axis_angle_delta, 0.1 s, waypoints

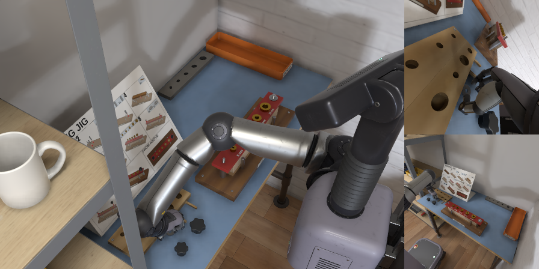R 449 -22 7, 0 0 -100, -34 -94 0, 16, tips 14 19 90, 14 59 91, 5 36 62, -8 34 55. Base. Camera 124 531 1113, 26 -62 -74, -92 -39 0

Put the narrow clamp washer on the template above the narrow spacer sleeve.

position: 0.0 -0.1 -0.9; rotation: 0.65 0.67 -0.36 0.5; gripper: 1.1; thumb: 0.0 0.3 0.0; index: 0.0 -0.5 0.0; middle: 0.0 0.0 0.0; ring: 0.0 0.0 0.0
